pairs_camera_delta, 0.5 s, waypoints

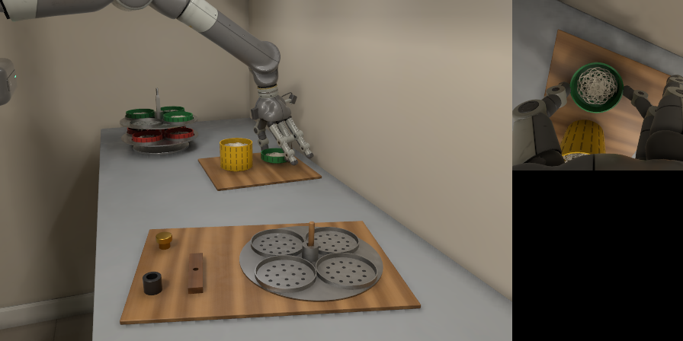R 61 -61 1359, 14 90 42, 58 27 -77, 91, tips 0 -60 176, 30 118 163, 0 54 178, -30 120 161. Base. Camera 434, -1 -94 -33

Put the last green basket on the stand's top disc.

position x=-49 y=-63 z=+19 rotation rx=+0.1 ry=-4.8 rz=-1.8 grip=-15 thumb thumb_x=+0 thumb_y=+4 thumb_z=+0 index index_x=+0 index_y=-8 index_z=+5 middle middle_x=+0 middle_y=-6 middle_z=+0 ring ring_x=+0 ring_y=-8 ring_z=+6 | base forward=+0 left=+0 turn_left=+0.0
